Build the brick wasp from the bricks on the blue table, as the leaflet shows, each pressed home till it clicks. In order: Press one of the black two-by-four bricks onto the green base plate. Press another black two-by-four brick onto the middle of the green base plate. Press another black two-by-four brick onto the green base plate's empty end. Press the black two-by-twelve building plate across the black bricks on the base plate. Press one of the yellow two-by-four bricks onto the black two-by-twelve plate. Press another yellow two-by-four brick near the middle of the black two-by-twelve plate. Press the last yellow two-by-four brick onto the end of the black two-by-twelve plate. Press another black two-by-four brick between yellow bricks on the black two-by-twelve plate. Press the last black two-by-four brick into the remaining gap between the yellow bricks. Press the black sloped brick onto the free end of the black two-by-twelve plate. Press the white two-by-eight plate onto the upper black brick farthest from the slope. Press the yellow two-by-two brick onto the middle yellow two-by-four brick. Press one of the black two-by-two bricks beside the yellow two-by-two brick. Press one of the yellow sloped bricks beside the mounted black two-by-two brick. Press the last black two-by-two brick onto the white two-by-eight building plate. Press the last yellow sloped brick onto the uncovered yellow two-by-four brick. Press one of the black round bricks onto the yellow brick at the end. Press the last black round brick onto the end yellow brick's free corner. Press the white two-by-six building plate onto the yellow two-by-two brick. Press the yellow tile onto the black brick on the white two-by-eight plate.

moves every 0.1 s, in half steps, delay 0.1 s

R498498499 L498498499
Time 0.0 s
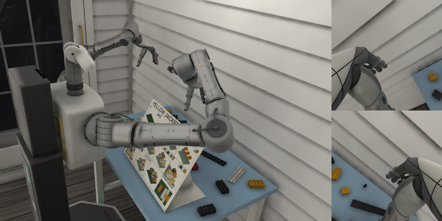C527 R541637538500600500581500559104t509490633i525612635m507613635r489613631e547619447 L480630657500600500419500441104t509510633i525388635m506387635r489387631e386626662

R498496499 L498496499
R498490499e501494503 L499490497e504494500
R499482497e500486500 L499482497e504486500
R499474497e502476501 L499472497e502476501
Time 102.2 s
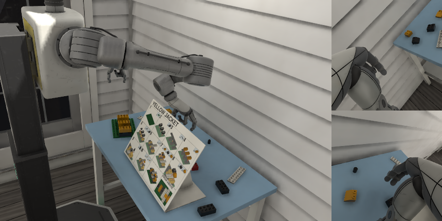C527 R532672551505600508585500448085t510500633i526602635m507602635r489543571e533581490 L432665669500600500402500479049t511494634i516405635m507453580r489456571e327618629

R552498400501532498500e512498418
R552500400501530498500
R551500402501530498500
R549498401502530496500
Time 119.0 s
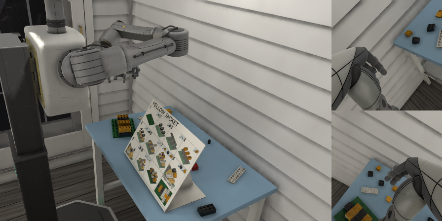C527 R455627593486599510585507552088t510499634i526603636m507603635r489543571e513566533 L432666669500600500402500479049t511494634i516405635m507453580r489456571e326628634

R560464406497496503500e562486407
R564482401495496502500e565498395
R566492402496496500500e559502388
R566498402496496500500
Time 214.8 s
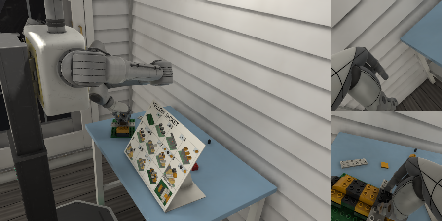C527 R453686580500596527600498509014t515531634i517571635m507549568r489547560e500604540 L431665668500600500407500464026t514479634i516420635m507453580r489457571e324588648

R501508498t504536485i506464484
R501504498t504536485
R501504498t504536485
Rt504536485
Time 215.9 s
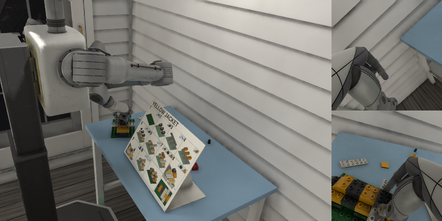C527 R453686580500596527600498509017t515528634i517573636m507549568r489547560e500604540 L432665668500600500407500464026t514479634i516420635m507453580r489457571e324588648

R499478497t500500499i500500499e498474510
R499462497t500498500i500502500e500464511
R499452497t499493500i500507500m500499504r500499503e503458510
R499452497t499492501i500508501m500498507r500497506e502452512
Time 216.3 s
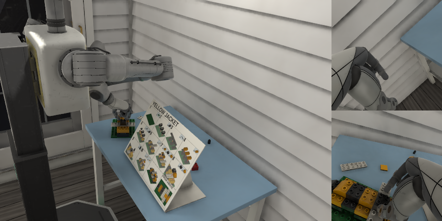C527 R453681580500596527600498509019t515527633i517574635m507549568r489547560e500598542 L431665668500600500407500464026t514479634i516420635m507453580r489457571e324588648

R499468497i499505500m499498508r500497507
R499486497i499502500m499500506r500498507
Rm500500505
Rr500500503
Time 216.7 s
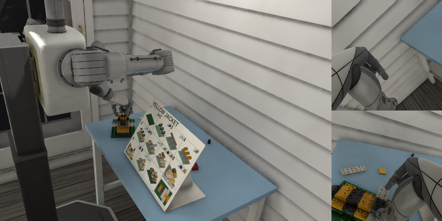C527 R453675580500596527600498509028t514520634i516581635m507547577r489543569e500592544 L431665668500600500407500464026t514479634i516420635m507453580r489457571e324588648

Rm500500502
R499498497r500500501
Rm500500501e502504501 L499496497e501498503
Re504508502 Le501496503
R501498498e506510500 Le503494503
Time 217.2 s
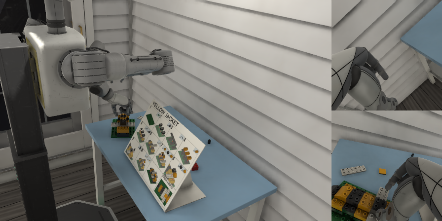C527 R453675580500596527600498509028t513520634i516581635m507547580r489543571e500592544 L431665668500600500407500464026t514479634i516420635m507453580r489457571e324588648

R501496498e507512499 Le505492504
Re504514500 Le504490502
Re504514500 Le504490502
Re504514500 Le504490500
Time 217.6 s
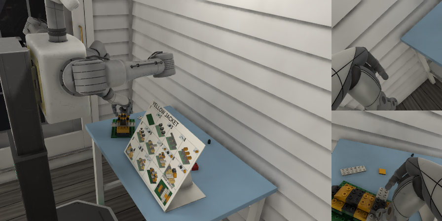C527 R453675580500596527600498509028t513520634i516581635m507547580r489543571e501595544 L431665668500600500407500464026t514479634i516420635m507453580r489457571e324586648

Re504512500 Le504490500
R499500497e503512499 Le505494498
Re503510499 L499498497e503494499
Re502508501 Le503500499
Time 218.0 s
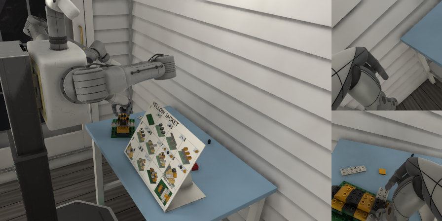C527 R453675580500596527600498509028t513520634i516581635m507547580r489543571e502597544 L432665668500600500407500464026t514479634i516420635m507453580r489457571e325584648

hold
hold
hold
hold
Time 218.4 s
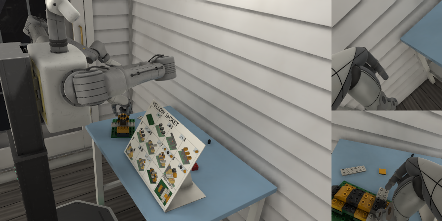C527 R453675580500596527600498509028t513520634i516581635m507547580r489543571e502598544 L432665668500600500407500464026t514479634i516420635m507453580r489457571e325584647

hold
Re499492502 L513500484t500502500i501498500
Re496482505 L530504469501502498500t499505500i500495500
R501498498 L548506453501504498500
R503494499e496474505 L560510443498506499500
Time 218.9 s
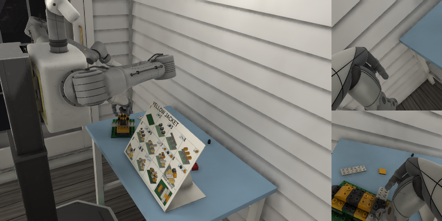C527 R453675580500596527600498509028t513520634i516581635m507547580r489543571e502596544 L435666665500600500407500464029t513481634i516417635m507453580r489457571e327587649

R517490501498496499500 L574512431496506498500
R537488504496492500500 L581512425496508498500
R562490506496488500500 L585510420496510498500
R582490510494484500500 L585510420496510498500
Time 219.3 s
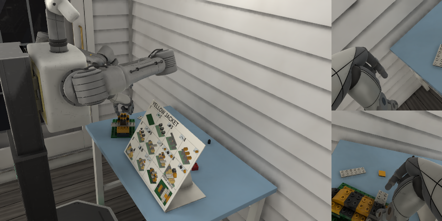C527 R456674581499597526599498512028t513520634i516581635m507547580r489543571e504591543 L448669653501600498405500468034t513484634i516415635m507453580r489457571e336609654

R597492512492480499500 L584512422496510498500
R603494517490476498500 L581514423494510498500
R610496517488472497500 L581514425494510498500
R611496515488470497500 L581512423494510498500
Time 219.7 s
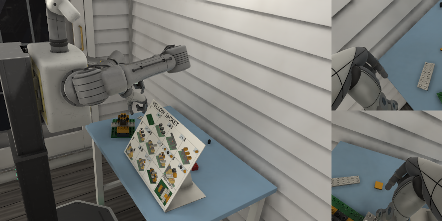C527 R475673583497598520597498525028t513520634i516581635m507547580r489543571e516582530 L466672637501600495403499475034t513484634i516415635m507453580r489457571e355628657

R611496509488468497500e549482418 L581512423494512498500
R608494499489468495500e544486419 L583512424494512498500
R607490481489470495500e539482416 L583514424496512498500
R601486466490472494500 L581514423496512498500
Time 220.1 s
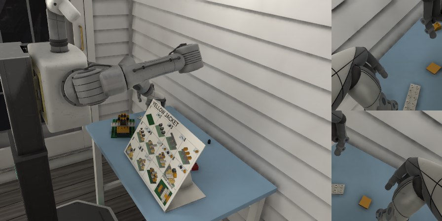C527 R498673585496599510589499546028t513520634i516581635m507547580r489543571e526577513 L483675622501600491401499483034t513484634i516415635m507453580r489457571e376640654

R590482444490474494500 L579514422494510498500
R578480426492476494500 L581512423494510498500
R566478413495482496500 L581512423494510498500
R556476406496490498500 L581512423496510498500
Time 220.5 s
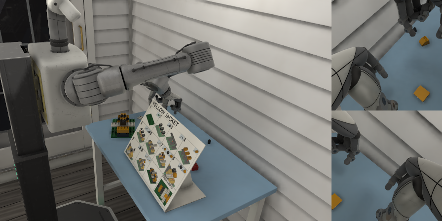C527 R517670575499600501578500562028t513520634i516581635m507547580r489543571e532570495 L500678606500599487400499491034t513484634i516415635m507453580r489457571e397648648

R550476404498496499500 L581514425496510498500
R550476404 L582514426494510498500
R551476402e493472391 L582514426494510498500
R548476403 L581512425496508498500
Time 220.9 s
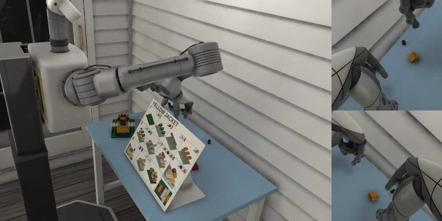C527 R529665556500600500575500566028t513520634i516581635m507547580r489543571e534564471 L518681590499599484400499498034t513484634i516415635m507453580r489457571e416651639

R545480406 L577512428497508497500
R545484411 L574514431497506497500e572496445
R541494422 L566514440496506498500
R534504434 L555512451496504498500
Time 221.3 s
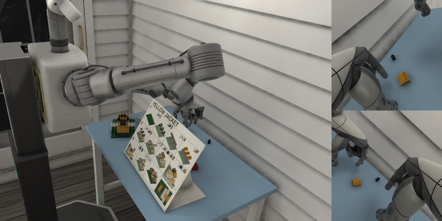C527 R539661536500600501575500566028t513520634i516581635m507547580r489543571e530560449 L534684575498598481400499505034t513484634i516415635m507453580r489457571e432651627

R521518455 L536518470
R511526472 L519522486499500497500
R504518491 L506516496
R499506497 L500508500
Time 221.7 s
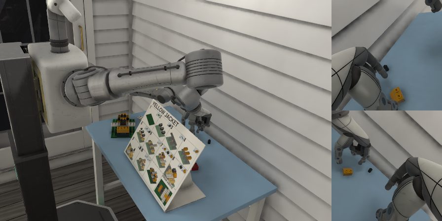C527 R545664526500600500575500566028t513520634i516581635m507547580r489543571e527562439 L543688567498598480400499507034t513484634i516415635m507453580r489457571e440651620

R497498501
L497498501
hold
hold
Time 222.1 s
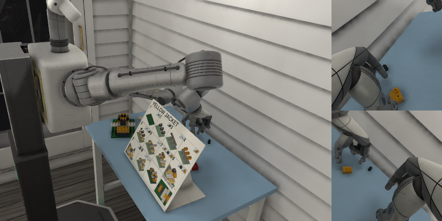C527 R545665525500600500575500566028t513520634i516581635m507547580r489543571e528562439 L543689567499598480400500507034t513484634i516415635m507453580r489457571e440652619

hold
hold
R495498502
R494496504 L495496502
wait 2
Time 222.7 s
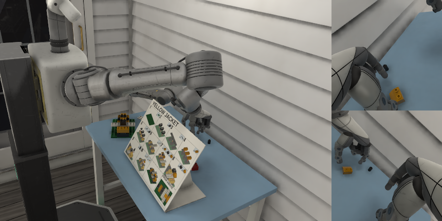C527 R545665526500600500575500566028t513520634i516581635m507547580r489543571e528562439 L543689567499598480400500507034t513484634i516415635m507453580r489457571e440652619

hold
L496516498t500497500i500501500
L494532498t501494500i500504500
L494542498500502500500t501494500i500505500
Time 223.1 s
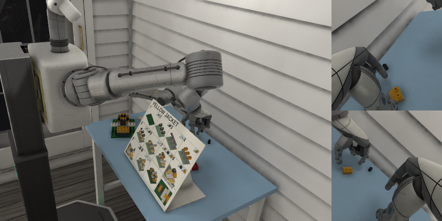C527 R545665526500600500575500566028t513520634i516581635m507547580r489543571e528562439 L543691567499598480400500507032t513482634i516415635m507453580r489457571e439652619

L496540498i500505500
L496532498t500497500i500505500
L496524500t500497500i500505500
L497512501t501496500i500504500
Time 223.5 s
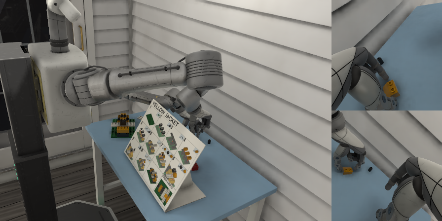C527 R545665526500600500575500566028t513520634i516581635m507547580r489543571e528562439 L543699567498598480400500508023t514477634i516422635m507453580r489457571e438655617

Lt501496500i500504500
L497498501t501495500i500504500
Lt501496500i500504500
Lt501495500i500505500
L497494501t501493498i501507498
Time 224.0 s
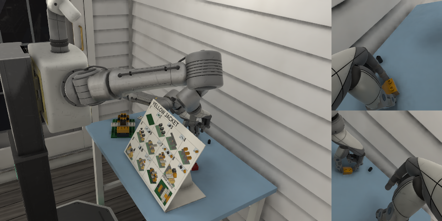C527 R545665526500600500575500566028t513520634i516581635m507547580r489543571e528562439 L543700567498598480400500508016t515472634i516426635m507453580r489457571e437656617

L497478501498502499500t502479494i503520494m500500497r500500497
L493462501498510499500t503467487i505532487
L474456506500530500500t504464485i506535485m500500496r500500497
L453462513500548500500t504465485i502535484m500500497r500500497
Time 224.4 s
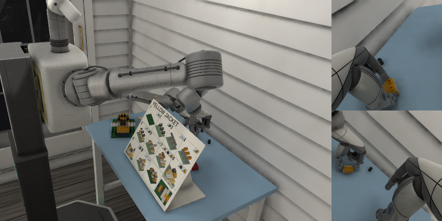C527 R545665526500600500575500566028t513520634i516581635m507547580r489543571e528562439 L542697567498598479401500510013t515469634i521428635m507453578r489456569e438655618

L446472517500558500500t504466485i497535483m500500497r500500497
L444484516499560502500t504465485i504535484m500500497r500500497
L449490514499558502500t505465485m500500497r500499497
L452494513499556502500t505465486m500500497r500499497
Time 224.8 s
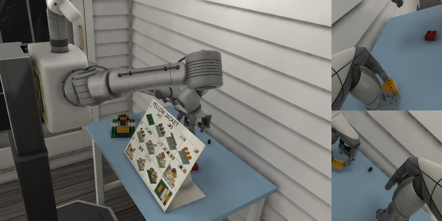C527 R545665526500600500575500566028t513520634i516581635m507547580r489543571e528562439 L532691570491598482411500545012t515469634i516428635m507453574r489456565e435646630

L454496511499558502500t504465485m500500497r500499497
L454498511499558502500t505465485m500500497
L454498511499560502500t505465485m500499497r500499498
L452498511499562502500t505465485
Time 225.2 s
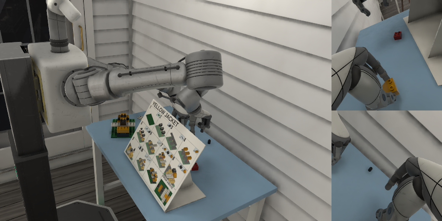C527 R545665526500600500575500566028t513520634i516581635m507547580r489543571e528562439 L523691572485598488436500577012t515469634i518428635m507453570r489455562e436639634

L453498509499564502500t505465485m500499499r500498499
L451498508499564502500t505465485
L451500510499564502500t505465485
L452500511499564502500t505465485
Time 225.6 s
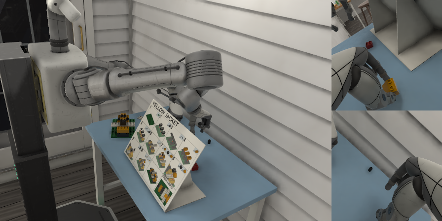C527 R545665526500600500575500566028t513520634i516581635m507547580r489543571e528562439 L513691575481598495474500597013t515469634i518428635m507452568r489453560e439636634

L450500512499564502500t505465485
L448500511499564502500t505465485e522482489
L448500511502562501500t505465485e519484491
L448500511502562501500t505465485e517488490
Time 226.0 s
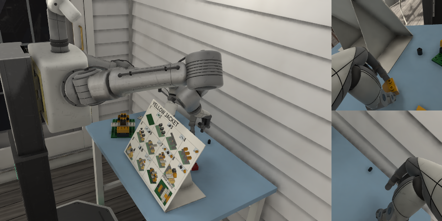C527 R545665526500600500575500566028t513520634i516581635m507547580r489543571e528562439 L503691577480598504519500598013t515469634i518428635m507452568r489453560e442633632

L443502511501564503500t505465485
L438504514501564503500t505465485
L436508515500562500500t505465485e503490503
L437512515500556500500t505465485e504476510
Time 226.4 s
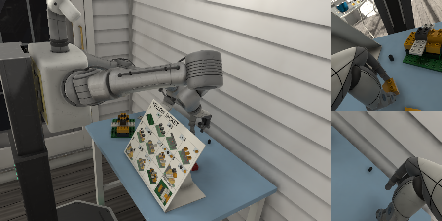C527 R545665526500600500575500566028t513520634i516581635m507547580r489543571e528562439 L493692580484598512559500581013t515469634i518428635m507452568r489453560e443631632

L454520511501540503500t506465485e505484504
L474528506501524503500t506465485e505502493
L488528502t506465485
L495522502t506465485
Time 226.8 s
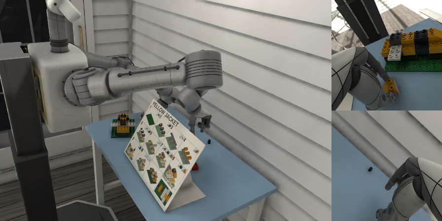C527 R545665526500600500575500566028t513520634i516581635m507547580r489543571e528562439 L484696582488598517580500560013t515469634i518428635m507452568r489453560e443629633

L497514501t506465485
L497508501t506465485
L496506500t506465485
Lt506465485
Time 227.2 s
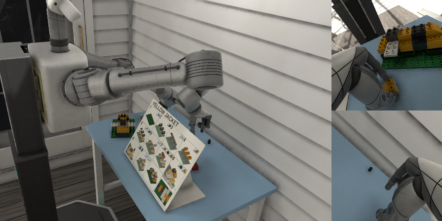C527 R545665526500600500575500566028t513520634i516581635m507547580r489543571e528562439 L484700583488598517581500559013t515469634i518428635m507452568r489453560e443631632

L498502499
hold
hold
L497498501
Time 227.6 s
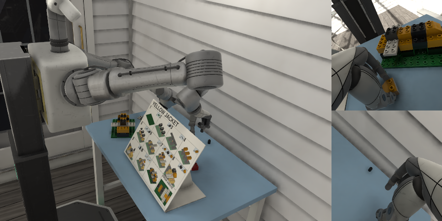C527 R545665526500600500575500566028t513520634i516581635m507547580r489543571e528562439 L483700582488598517581500559013t515469634i518428635m507452568r489453560e443631632

Lt504473491i503527490
Lt502491498i501510498
L497496501t500501500i501500500
Li501499500
hold
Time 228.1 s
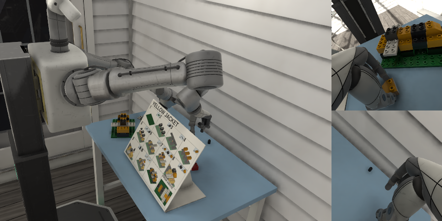C527 R545665526500600500575500566028t513520634i516581635m507547580r489543571e528562439 L483700583488598517581500559015t515471634i518427636m507452568r489453560e443631632

Lt500500499i500499500
Lt500502500i500498500
Lt499508500i500493500m500501503r500501503
Lt499509500i499491500m500501507r500503506
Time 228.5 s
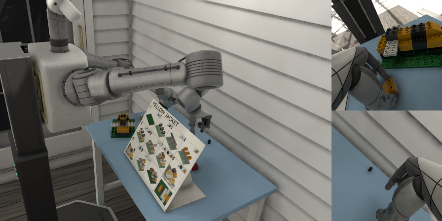C527 R545665526500600500575500566028t513520634i516581635m507547580r489543571e528562439 L483700583488598517581500559017t515472633i518425636m507452568r489453560e443631632

Lt499507500i499494500m500502508r500503507
Li499499500m500500507r500502507
Lm500500505
Li499501500r500500503
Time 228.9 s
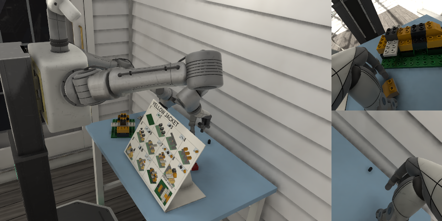C527 R545665526500600500575500566028t513520634i516581635m507547580r489543571e528562439 L483700583488598517581500559029t514480634i517417636m507454576r489456568e443631632

hold
L497492501m500500501r500500501
L497478501
L498462499
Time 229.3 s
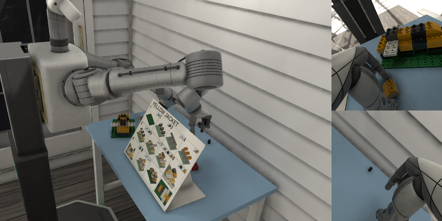C527 R545665526500600500575500566028t513520634i516581635m507547580r489543571e528562439 L483700583488598517581500559029t513481634i516418636m507453579r489456571e443631633

L498448499e514450512
L498436499e515434517
L497428501e512442513
L497426501e504456512
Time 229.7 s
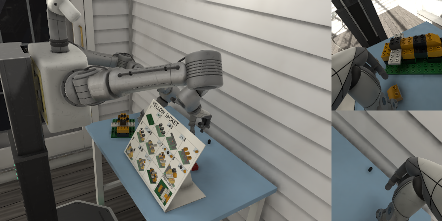C527 R545665526500600500575500566028t513520634i516581635m507547580r489543571e528562439 L483690583488598517581499559029t513481634i516418636m507453580r489457571e444622635

L497434501
L497446501
L498470499
L498488499
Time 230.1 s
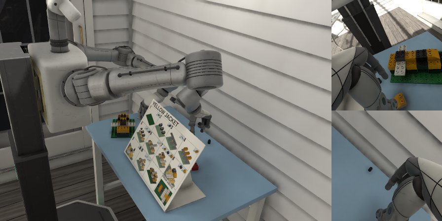C527 R545665526500600500575500566028t513520634i516581635m507547580r489543571e528562439 L483677583488598517581500559029t513481634i516418636m507453580r489457571e445614638

hold
hold
L496500500
hold
R497500501e504496512
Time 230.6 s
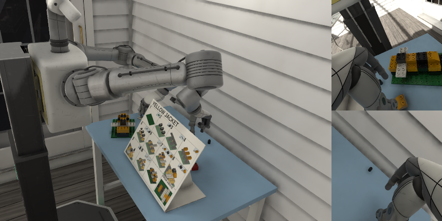C527 R545665526500600500575500566028t513520634i516581635m507547580r489543571e528562439 L483675582488598517581500559029t513481634i516418636m507453580r489457571e445614638

Re505494513 L497500501
Re507494514 Le502494494
Re512492513 Le503490493
Re513490516 Le501486492
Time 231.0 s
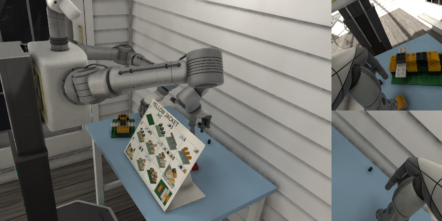C527 R545665526500600500575500566028t513520634i516581635m507547580r489543571e528561440 L483676583488598517581500559029t513481634i516418636m507453580r489457571e445613638

Re513490516 Le501486492
Re513492516 Le501486492
Re513492516 Le501486492
Re512492513 Le501486492
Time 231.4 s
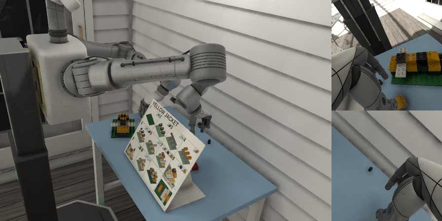C527 R545665526500600500575500566028t513520634i516581635m507547580r489543571e530559442 L483676583487598517581500559029t513481634i516418636m507453580r489457571e445610636

Re508494512 L497498501e501490492
R496496500e507496509 Le500492494
hold
R497496501
